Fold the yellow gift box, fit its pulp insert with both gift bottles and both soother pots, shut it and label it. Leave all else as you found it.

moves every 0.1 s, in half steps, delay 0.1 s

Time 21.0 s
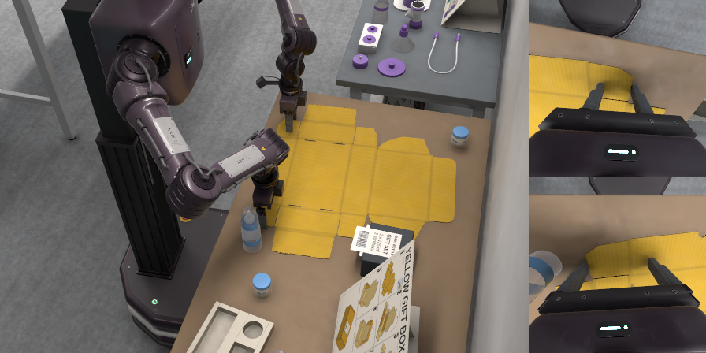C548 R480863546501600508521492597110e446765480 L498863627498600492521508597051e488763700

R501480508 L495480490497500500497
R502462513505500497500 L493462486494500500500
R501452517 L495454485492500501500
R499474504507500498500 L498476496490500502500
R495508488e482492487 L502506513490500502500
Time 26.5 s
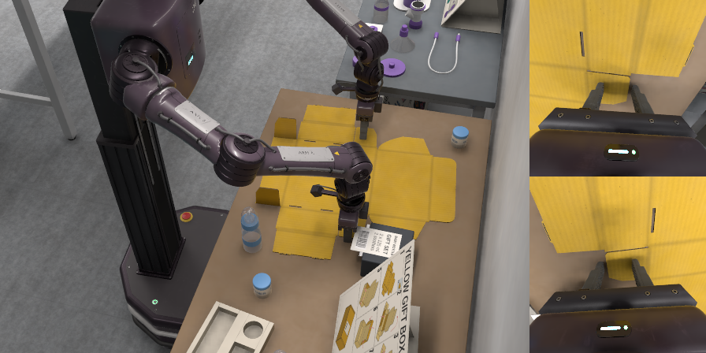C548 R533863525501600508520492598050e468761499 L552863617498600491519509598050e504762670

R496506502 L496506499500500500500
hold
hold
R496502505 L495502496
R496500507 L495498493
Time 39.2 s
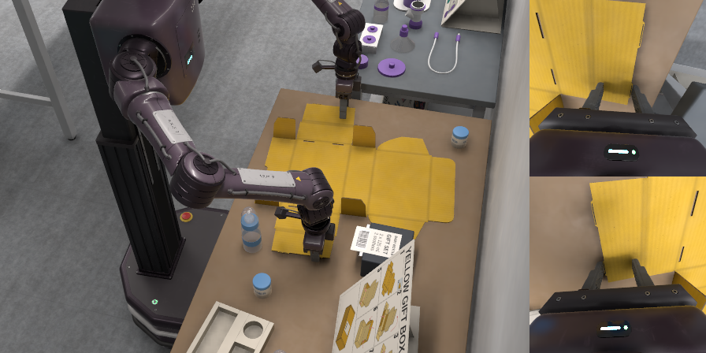C548 R512862511503599516521484597052e449755479 L539862638497599484519516597051e495755694

R502450523 L494450476
R503444530 L492444469
R505448534e507478501 L492446467
R507452535 L491450465e509480492
R508452536 L492454464
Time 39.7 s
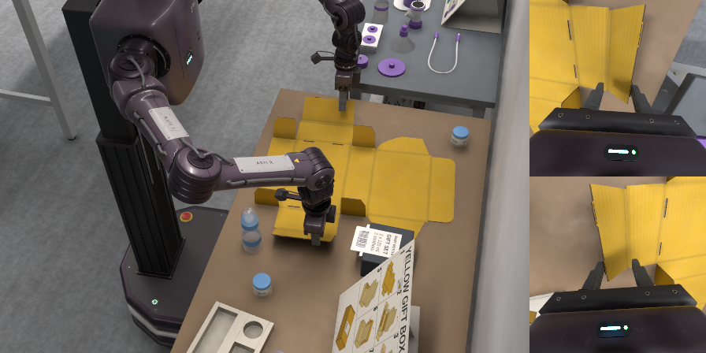C548 R513849516503599516521484597051e448750478 L537849633497599484519516597050e495751696

R508454539 L490456462
R507460538 L490458462
R503474527 L493474475
hold
hold
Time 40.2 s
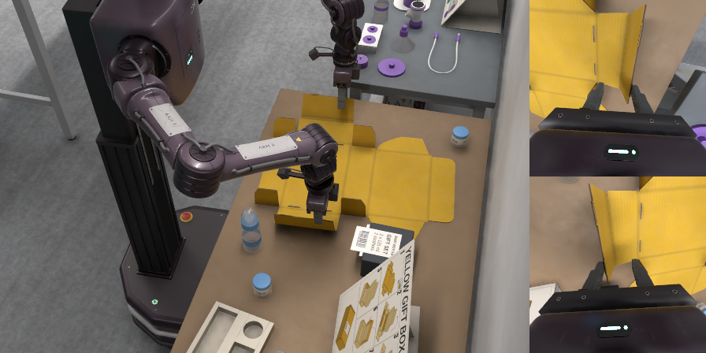C548 R515840524503599516521483596051e451747479 L536840625497599483520517597050e497747694

hold
R507490541490500502484 L492490461510500498485
R515484574480500504471 L484482427520500496472
R515488571478500504500 L485488429522502496500
R508498542480500504500 L490500457520500496500
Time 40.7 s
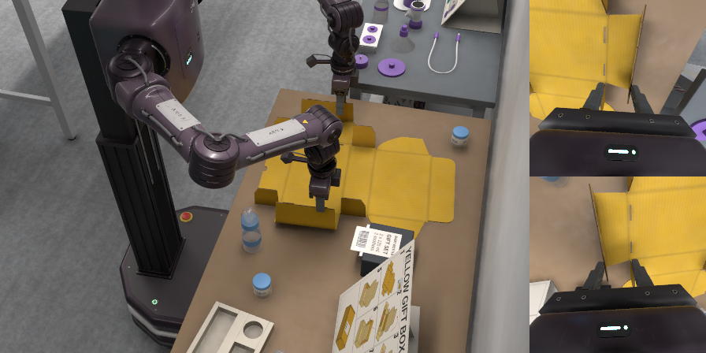C548 R517838533501600507521493598051e458746484 L534838616499600493520508598050e501747686

R495518493e520500520 L499520507511500496500e510500477
R485538450497500500479e485506487 L506538551504500498480e494506516
R483550443 L507550559
R489556458500500494500 L507556543498500496500
R502550473494498473500 L513552525494500473500
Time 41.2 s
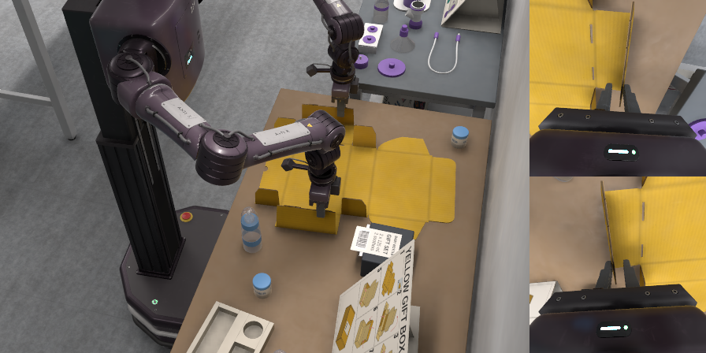C548 R515847527500600500521500598020e461748487 L535847622501600500520499598020e503748681

R514540483489498448500 L521538510489502448500
R518526492487500433500 L520526502486502434500
R515516495487500433480 L518516497484500433480
R508506497492502458500 L508506499490498457500
R503500497498502485500
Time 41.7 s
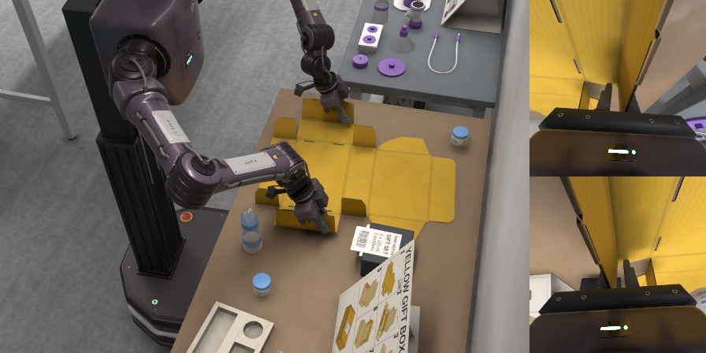C548 R519856523546588490520501598020e447754478 L540856624546588491520500598020e494755695

hold
hold
hold
hold
hold
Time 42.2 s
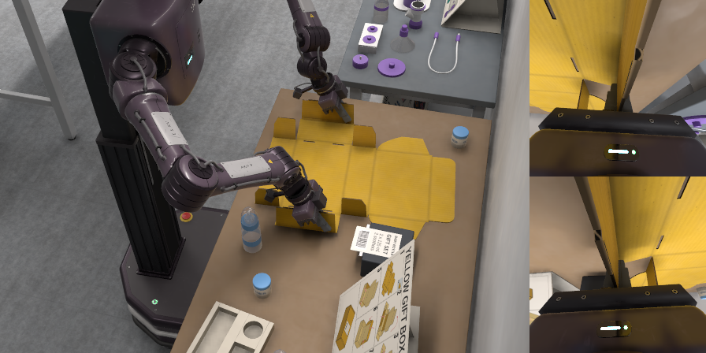C548 R520856523548587490520500598003e445755477 L541856624549587490520500598002e493756697

R499500502 L497500500
R499514502 L498512499
R499524502 L498524499
R500518503 L497518497
L497506497
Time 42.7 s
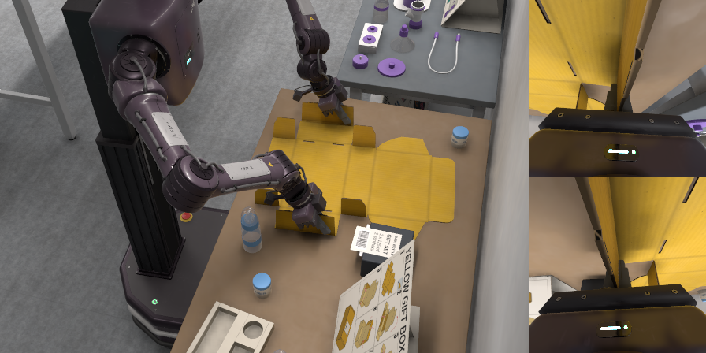C548 R519859522548587489520501598003e446756477 L541859624549587490520500598002e493757696

hold
R499500504
R499502504498502499500 L495500496501500498500
R499502507485510502500 L495502493514492496500
R499504510472518505500 L495504490528482495500
R502504510468524506500 L499504489533476492500
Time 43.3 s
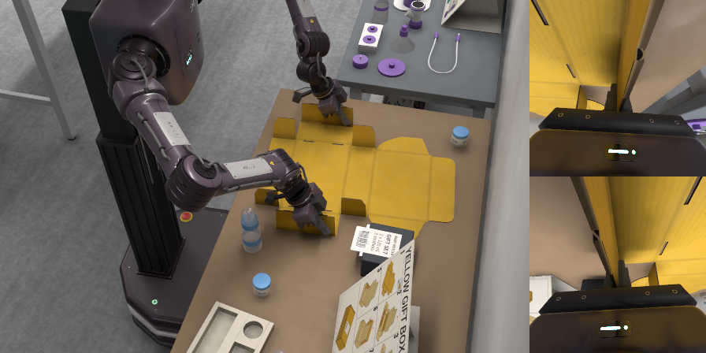C548 R519859523547587484522506597003e449758480 L541859624550586496518494598002e495758693

R502506510466526505500e577552586 L499504489533474492500e534552389
R502508510468528506500e572556600 L498506490532474494500e523552379
R502510510471526506500e558554604 L496508489528474495500e520532371
R499516507483518504500 L497514492518480497500e512514407
R499522504497512503500 L497520495e502510459
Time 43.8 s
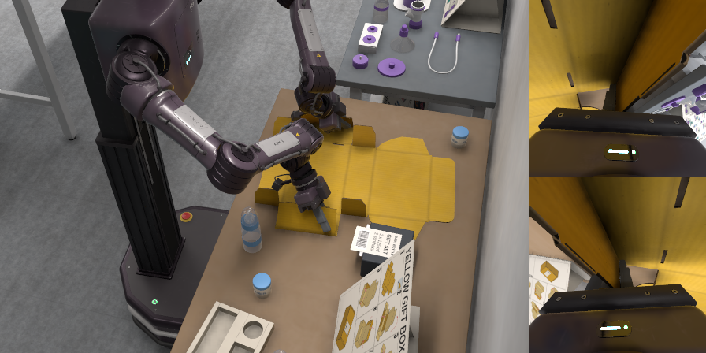C548 R520860525537577448538539584007e467770502 L540860622555577533499461592007e503769664

R499528504 L498526496e498510485
R499534502506506500500 L497532497493494502500
R499536502515500498500 L498534499483500504500
R498536499527494497500 L498534499473506506500e492494576
R498534499534488495500 L497534500468512506500e484490597
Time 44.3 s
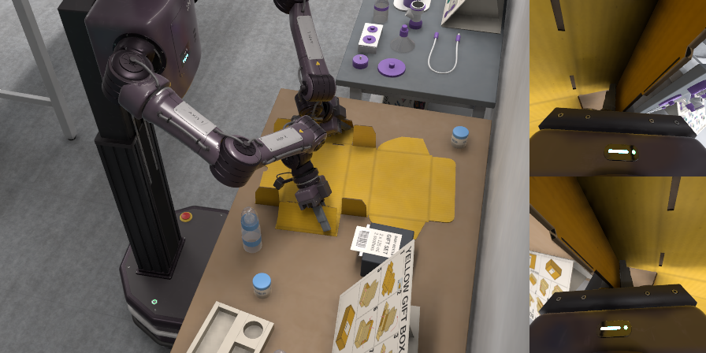C548 R520860525536577447538540583007e468770504 L540860622554577534498460592007e504768661

R498534499535486493500 L499532502465514507500e479480596
R497534500533486492500 L497532500467514508500
R497534500533486492500 L498534499468514506500
R497534503533486492500 L497534497468516506500
R498534506531486492500 L495534496469516505500
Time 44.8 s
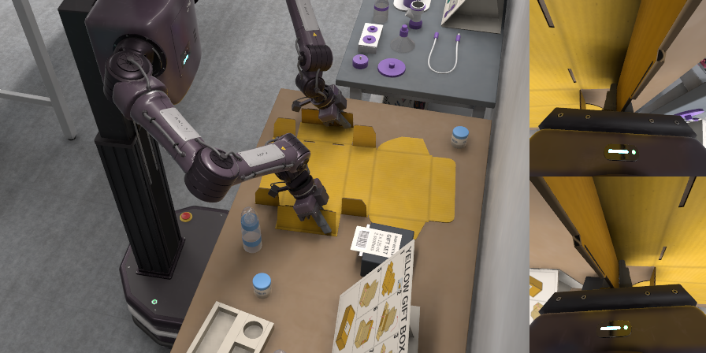C548 R520860524545585474527515595004e456760485 L541860623551586506513485598004e500761684

R499534507521490494500 L497534495479508503500
L495534493490504499500
hold
hold
L495536490
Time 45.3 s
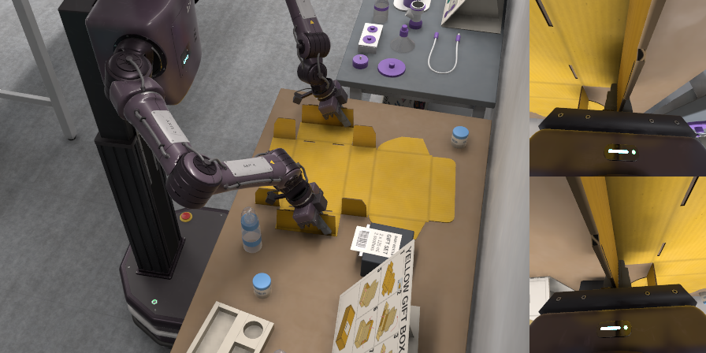C548 R520860524548587488521502598003e449757480 L541860623549587492519498598002e496757692

R498536511
R499536513 L495536488
R499538513 L495538488
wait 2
R498526511489508501500 L495526490510494495500
R498516509475516505500e553526546 L495516493525484493500e527528436
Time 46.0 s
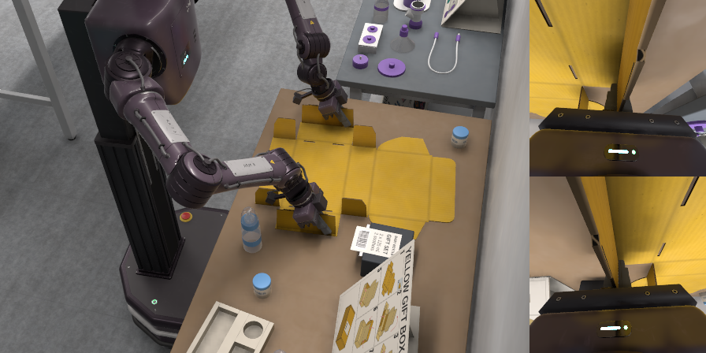C548 R520860524548587486522504598003e450757480 L541860623549587494519496598002e496757692

R498512509469522505500 L495512493531478492500e530540414
R499508507469526505500 L495508493531474492500e525550402
R499508507468528506500 L495508493531474492500
R499508507471526506500 L497508492528474492500
R498512506483518504500 L497512495517480496500
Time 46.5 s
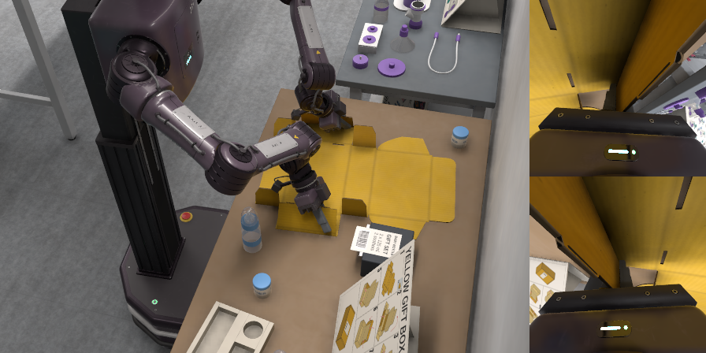C548 R520860524538578450536537586007e465767497 L541860622554578530501463593006e503767669

R498518506 L495518496
R499524504501510498500 L495522496
R499528504 L497528497
L497530497
R499528502
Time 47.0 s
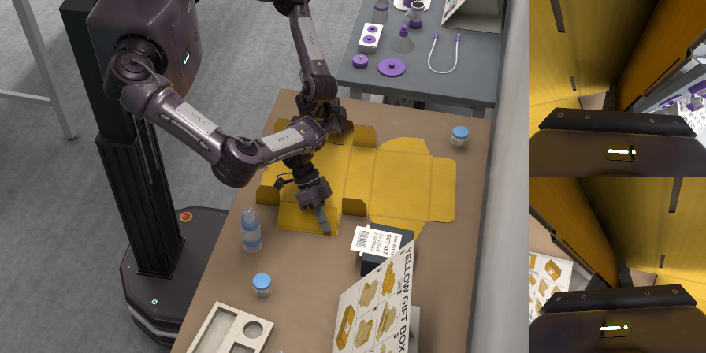C548 R520861525534576445538542582007e469771505 L540861622554576536498458591007e503771660

hold
hold
hold
R500510497522496493500 L499510502476504503500e500476564
R498490496539486489500 L499490504459514507500e495444621
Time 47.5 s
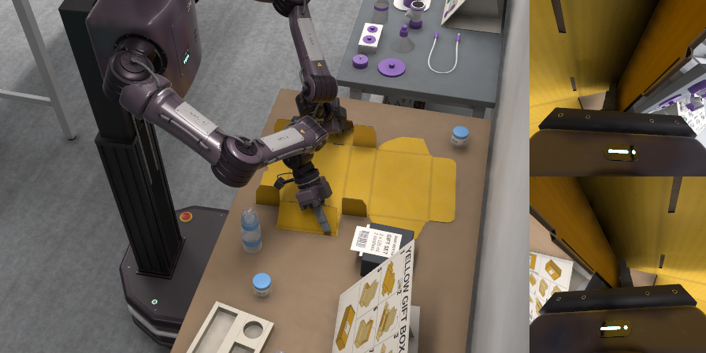C548 R520861525534577447537541583007e469771505 L540861622553577535498459591007e503771660

R499466502530488489500 L497466500469512502500
R501444511e489470477 L495444490
R502442525e515484510 L491442476
R505448534e523490520 L491448465
R507456543 L490456457
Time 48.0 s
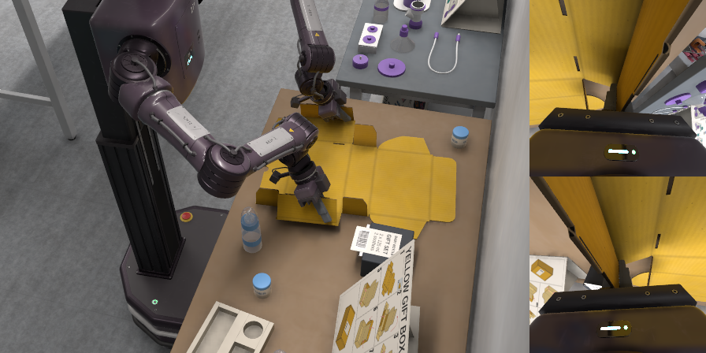C548 R520850527541583463531526592005e461761490 L540850620552583518508474596004e502761677

R509464550 L489464448494496498500e517486451
R512476556e541486547 L488474444e518478444
R512486556e546474551 L489486445
R508494536e528484532 L496496465
R502502510504502493510 L499504489494500495510
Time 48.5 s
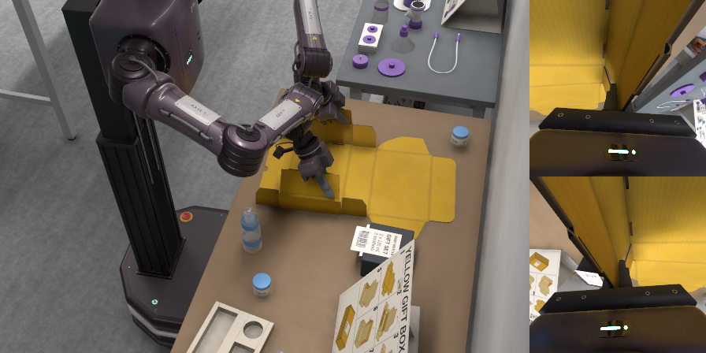C548 R523842540539584464531525592005e471757501 L537842607551584518508475596005e507757664

R498508487514496491500 L502508510484504497500
R494510473526490488525 L503510524472510499526
R492512467532488488500 L504512532465514501500
R492510469530486487500 L506506532467514501500
R496500483518490489500 L504498520479510500500
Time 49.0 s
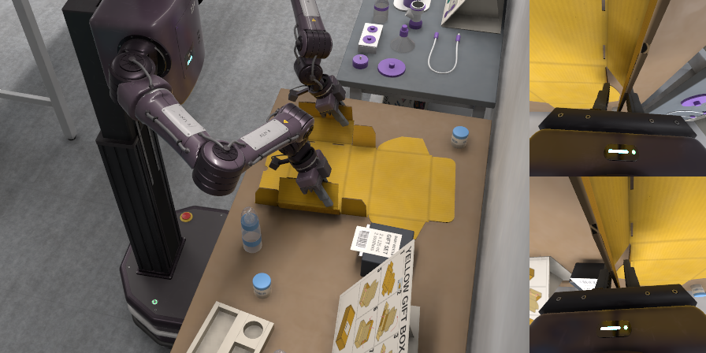C548 R522844535545588484523506597028e459754487 L538844612549587497517494598030e502756682

R497490492507496495503 L501490508491504498503
R498456487e486476488 L502456513
R490422478502500501500e479458482 L500422521500500503500
R455424487504500514500 L465424528502500515500
R422446504503498530508 L428444530506502529506
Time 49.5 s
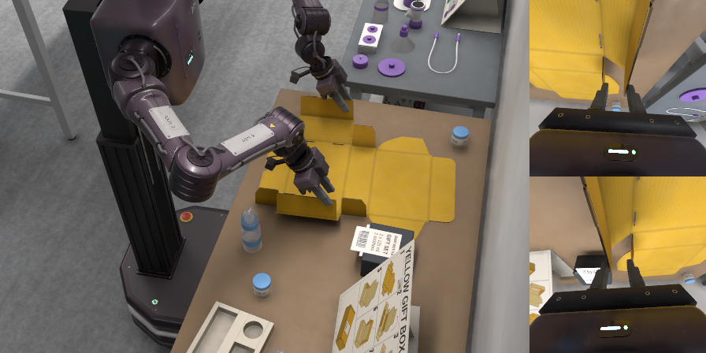C548 R520833531547588491520500598033e448748478 L538833617547588490521500598033e495751695

R418468521503486540500 L408468526512512535500e502472504
R432484539501470541508e531476516 L402486518515528537508e505466494
R461498556497450537500e558464537 L411500505518548531500e513462485
R490508566494434532509e576464553 L422508495517564523507e518458473
R503512569495428527500e580464567 L427514492517572520500e519470472
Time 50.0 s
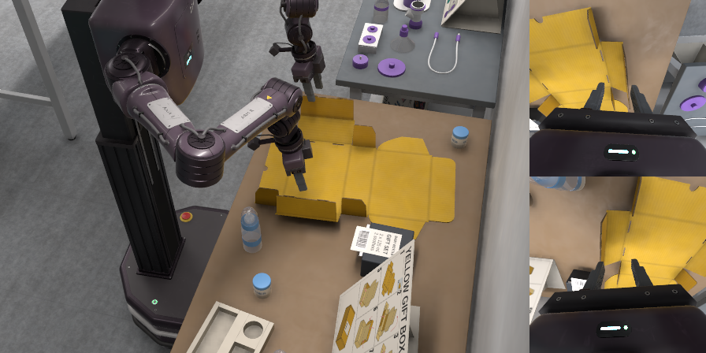C548 R504827540517599499490503599056e453740480 L514827620518598493547497588054e495742696

R505516571496426523508e576472574 L429514491515574519508e522480466
R510530570495424517500e570494578 L436518492512574516500e522488463
R519546570496424510507e565512581 L445522489509574511507e519500466
R523560568499426504500e556524581 L457528492506574505500e516506466
R527568569500426500507 L467530492505576504507
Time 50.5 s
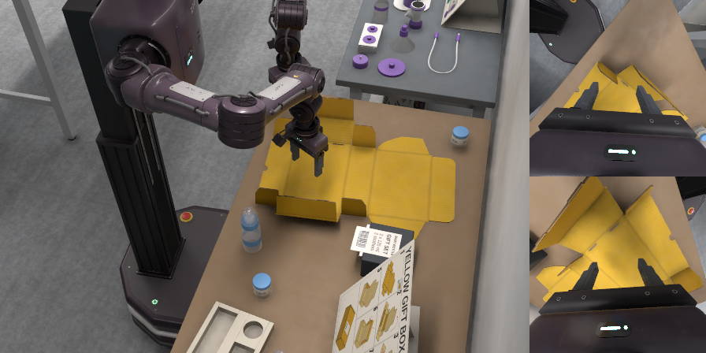C548 R508836560500600500427500568073e472736500 L498832618502600499594499535069e500737687

R529572568500426500500 L473532492502576501500
R525568562501432498500 L476534495500570500500
R514540539500458497500 L486520495500544500500
R504512511
hold
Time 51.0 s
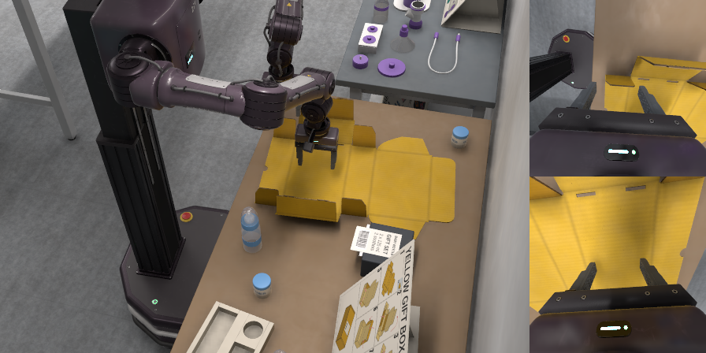C548 R515851575500600499402500520080e482743520 L493840617500600500598500480076e503739682

L497498497
hold
hold
hold
R497500497
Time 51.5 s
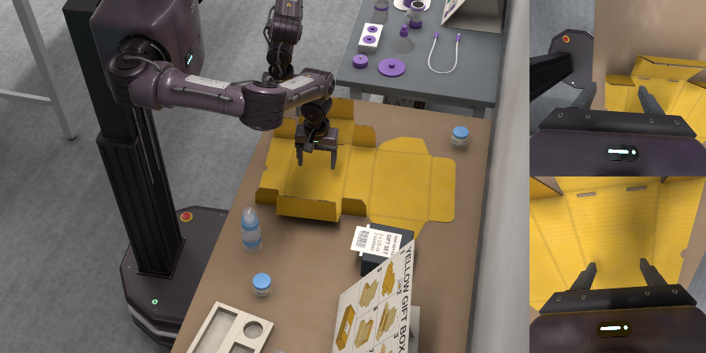C548 R515851574500600499402500521080e482743520 L492840616500600500598500480076e503739682

hold
hold
hold
R501518520 L496530499
R505538539502498501500 L494560498
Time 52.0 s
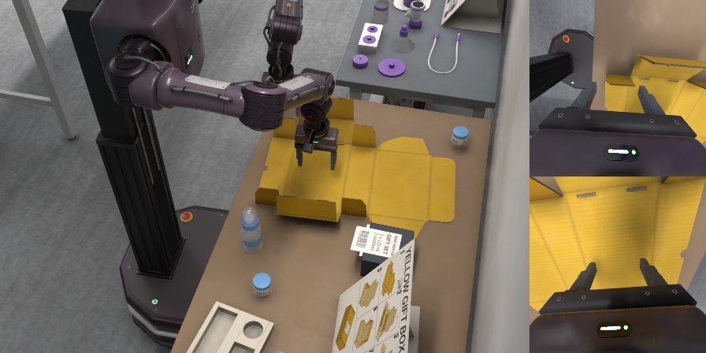C548 R515852574500600499402500521080e482744520 L492840616500600500598500480076e503739682

R507546546 L496570499e506538481
R508544542501500498500 L494568500e506532481
R505532525 L497540497
R499516507
R497510497
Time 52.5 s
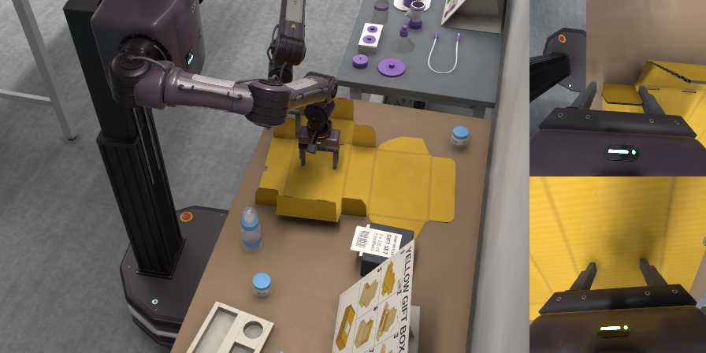C548 R517863584500600500402500520080e484752531 L492856616500600500598500480076e505748678

R497512497e499502507
R497516497
R497520497 L501500498
L511500496
L521496494
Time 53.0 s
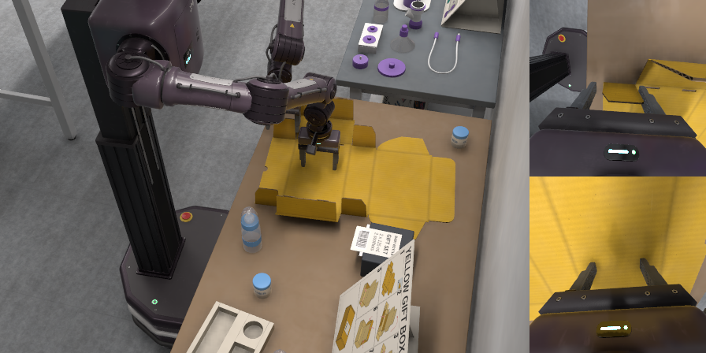C548 R517863584500600500402500520080e484752532 L492855616500600500598500480076e505748678

L520488496
L514478496
L520470496
L529464494
L540464490
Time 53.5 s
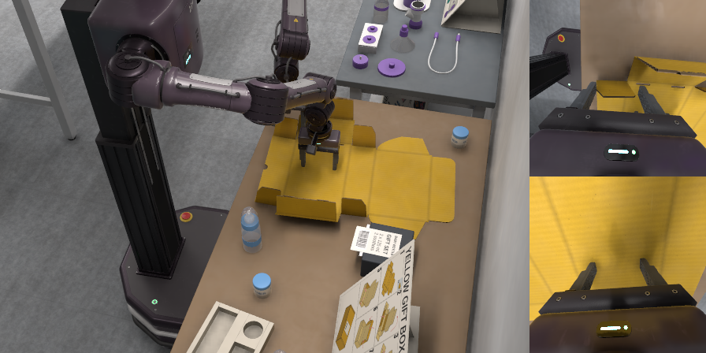C548 R517863584500600500402500520080e484752532 L497850615500600500598500480077e505745678

L550466488
L557474486
L563486486
L566500486
L564514487e507498480
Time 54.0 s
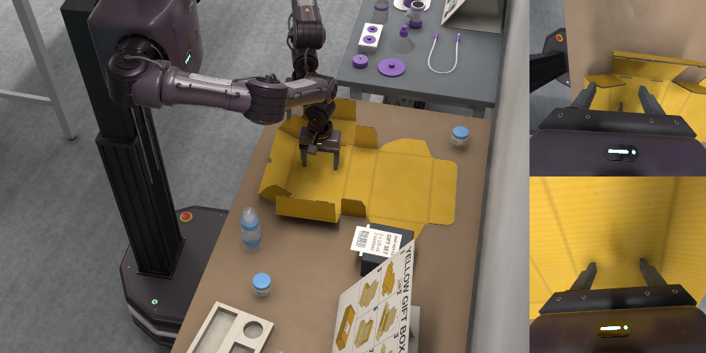C548 R518863584500600500402500521079e484752533 L509842612498600500598502480078e505740677

L557528489
L549540492
L527538497
R491520498
hold
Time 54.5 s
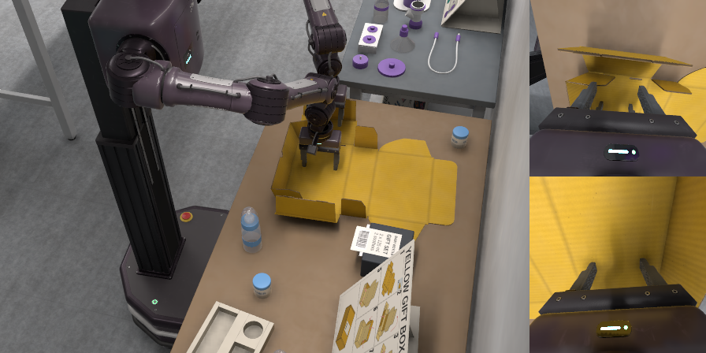C548 R518863584500600501402500521079e484752532 L522844609498600500598502480075e507740672

hold
L493516505
L497512503
L504512501
L510512498
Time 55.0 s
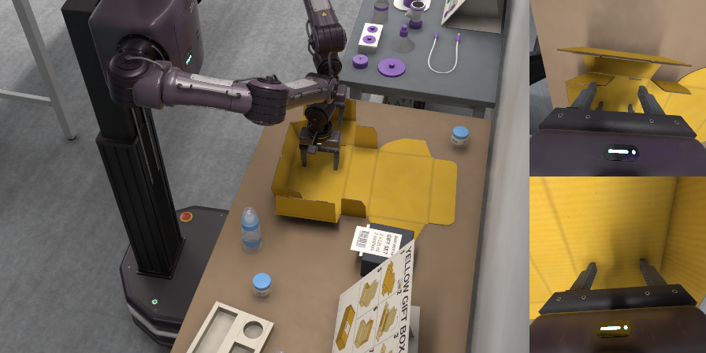C548 R518863584500600501402500521079e484752532 L522844609498600500598502480076e507740672

L513516498
L513520498
L513522498
L508522499
L504518501
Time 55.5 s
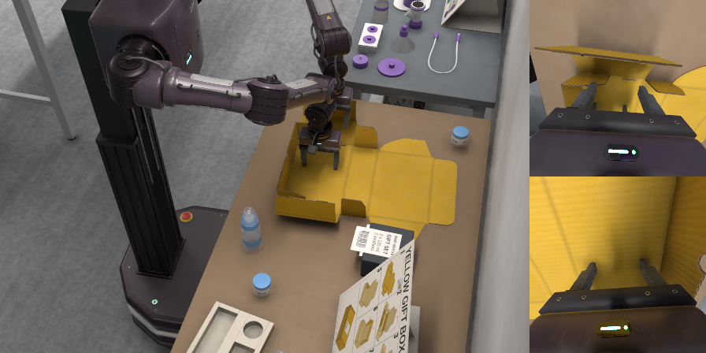C548 R518863584500600500402500521079e484752532 L527846608499600500598501480076e507741670

hold
hold
hold
R490482499
R490442499
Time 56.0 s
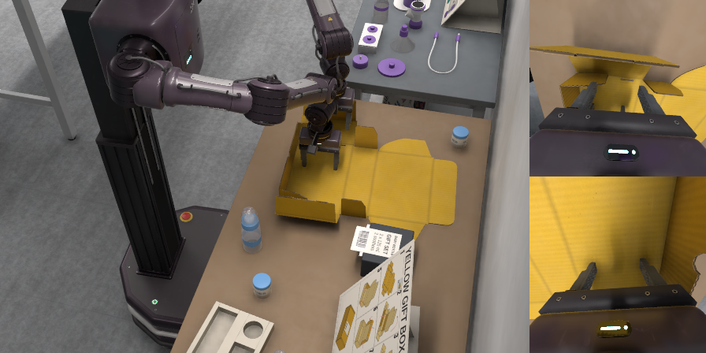C548 R517863584500600500402500520080e484752532 L528847608499600500598501480076e507742669

R498410499
R494408500
R480418504e499450483
R462436507e496458486
R438466513
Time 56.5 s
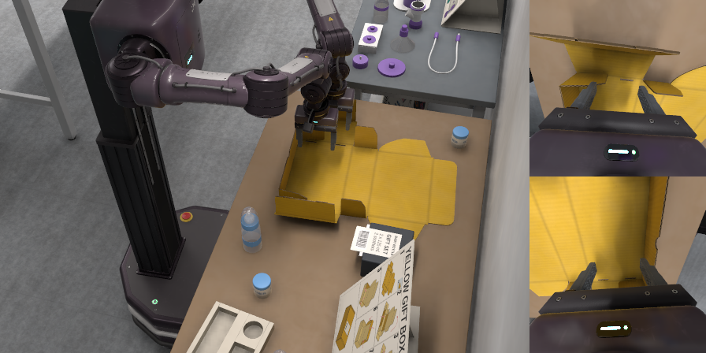C548 R514841585501600501402500520080e484740526 L528847608499600500598501480076e507742669

R424500514
R451546510
R490586502
R515600498
R522594496e502552531
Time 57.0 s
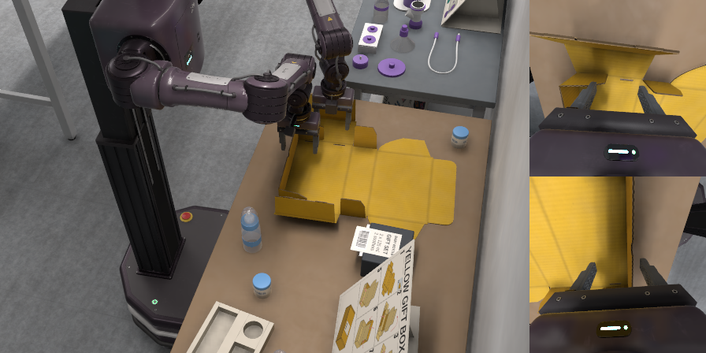C548 R504852587500600500402500520080e484744525 L527847608499600500598501480076e507742670

R514562496
R504528498 L499506502500502497503
R498514499 L515486498
R498512499 L543466493500500497508
R498514499 L571466485
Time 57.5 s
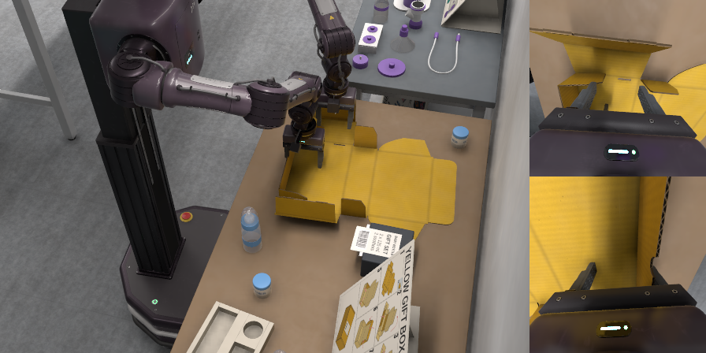C548 R506863587500600500402500520080e484752530 L530845608500600500598500480076e507741669

R498518499 L585484484501500498512
R498520499 L583508485e509506438
L570528487e506518439
L541556493e504538453
L511578499e498550472
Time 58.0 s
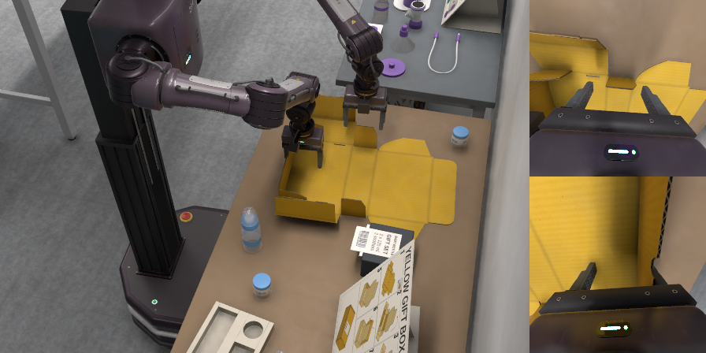C548 R506864587503600500402503520080e484752530 L551846604500600500598500480088e509741657

L489556504e498534493
L480516504e498502509
L482488503e500490516
L483480504e501486514
L480474504e501486517
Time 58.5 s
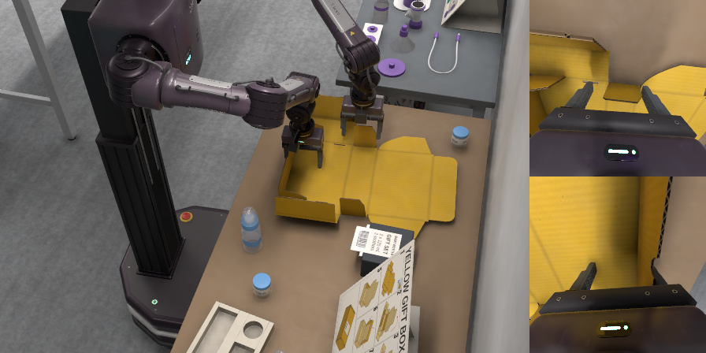C548 R506864587503600500402503520080e484752530 L548853604501600500598499480089e509746655

L473468506e500484524
L462466510e501480530
L454468510500500503491
L448474511
L445482511500500503487
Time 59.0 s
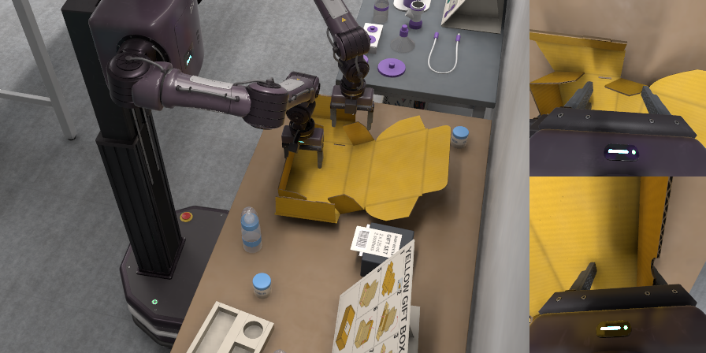C548 R506864587503600500402503520080e484752530 L540845606501600500598499480089e509741663

L444496512
L441510515
L441522515
L448530513502500504489
L465534509
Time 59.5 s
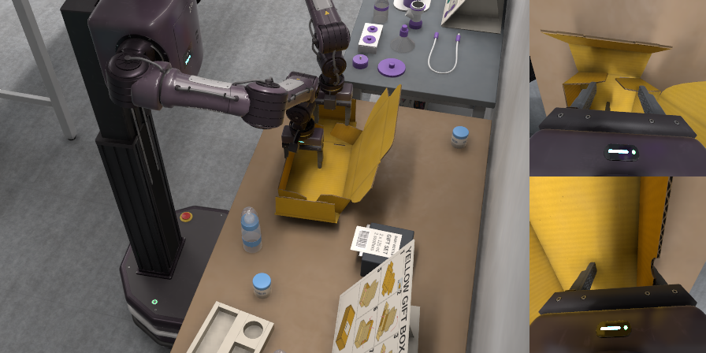C548 R506864587503600500402503520080e484753530 L526844609502600499598498480070e507740672

L483528504
L496522502
hold
L497522503
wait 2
R497472497
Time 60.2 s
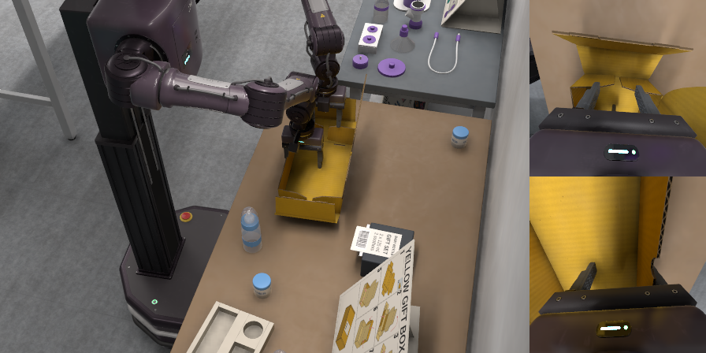C548 R506864587503600500402503520080e484753530 L523846609502600499598498480064e507742673

R496426499
R497396500e501434477
R494392495500500503496 Le502504491
R494406471500510503500
R493426444500520503490
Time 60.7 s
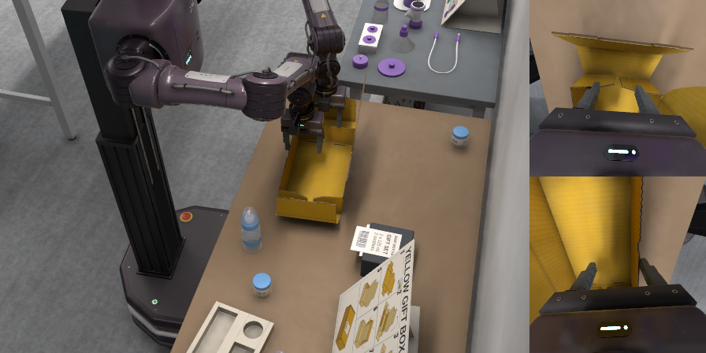C548 R506844586501600500402501520080e484740525 L523846609501600499598498480064e507741673

R493446420502528501500
R494458404500532500494
R493464398499534502500
R495464400502536501489e447470424
R498470400503546500500e438476422
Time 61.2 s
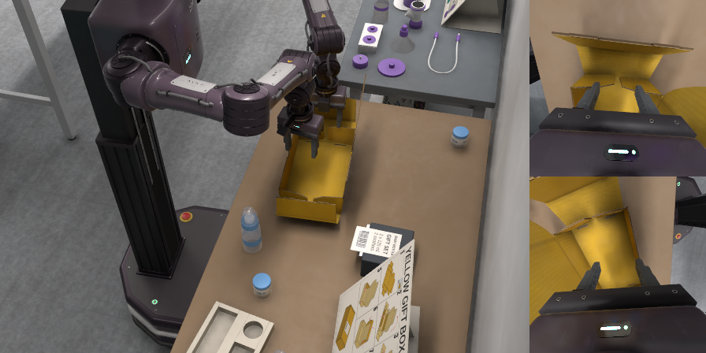C548 R504829564500600500411500545064e474732503 L523846609501600499598499480064e507741673

R502478401506556500485e431492421
R509490399510568498500
R514498398514580496484
R514502398515584495500
R516504400515584495486
